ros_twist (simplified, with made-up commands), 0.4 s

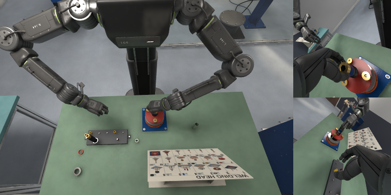R 342 -221 204, 0 0 -100, 26 97 0, 37, tips 12 15 105, 20 64 105, 5 64 106, -9 34 55, -18 33 50. L 330 72 170, 1 1 -100, 23 97 1, 28, tips 13 -18 104, 20 -58 105, 5 -59 105, -9 -36 47, -18 -35 43. Base. Camera 651 36 936, -46 -1 -89, 2 100 -2

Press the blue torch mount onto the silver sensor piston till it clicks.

right_twist: {linear: {x: 0.000, y: 0.000, z: 0.000}, angular: {x: 0.00, y: 0.00, z: 0.00}}
right_gripper: {position: 0.037}
right_thumb: {thumb_x: 0.000, thumb_y: 0.000, thumb_z: 0.000}
right_index: {index_x: 0.000, index_y: 0.000, index_z: 0.000}
right_middle: {middle_x: 0.000, middle_y: 0.000, middle_z: 0.000}
right_ring: {ring_x: 0.000, ring_y: 0.000, ring_z: 0.000}
right_little: {little_x: 0.000, little_y: 0.000, little_z: 0.000}
left_twist: {linear: {x: -0.001, y: -0.001, z: -0.031}, angular: {x: 0.00, y: 0.00, z: 0.00}}
left_gripper: {position: 0.013}
left_thumb: {thumb_x: 0.003, thumb_y: -0.023, thumb_z: -0.013}
left_index: {index_x: -0.002, index_y: 0.013, index_z: -0.006}
left_middle: {middle_x: 0.000, middle_y: 0.013, middle_z: -0.006}
left_ring: {ring_x: 0.000, ring_y: 0.000, ring_z: 0.000}
left_little: {little_x: 0.000, little_y: 0.000, little_z: 0.000}
cmd_vel: {linear: {x: 0.000, y: 0.000}, angular: {z: 0.000}}
